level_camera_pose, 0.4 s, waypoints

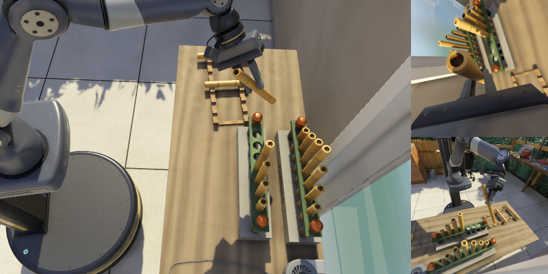R 136 632 458, 48 73 -48, -82 57 3, 21. Base. Camera 903, 3 89 45, 100 -3 0
R534658364548573452418557503021 B500500500

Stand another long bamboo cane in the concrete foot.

R538657346534576444406524475000
